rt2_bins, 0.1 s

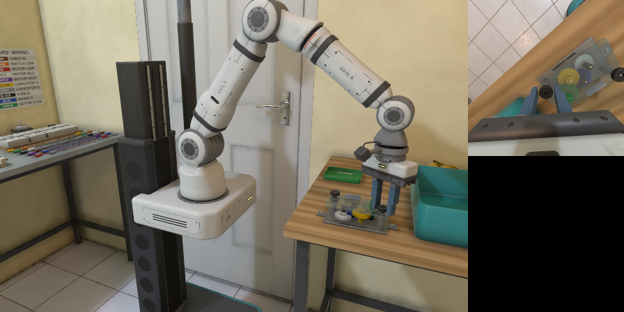R 584 -31 885, 0 1 -100, -84 55 1, 30. Base. Camera 594 -821 1236, -44 85 -29, 89 45 -2

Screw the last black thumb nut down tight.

0 127 128 128 128 129 171 186 128 128 128
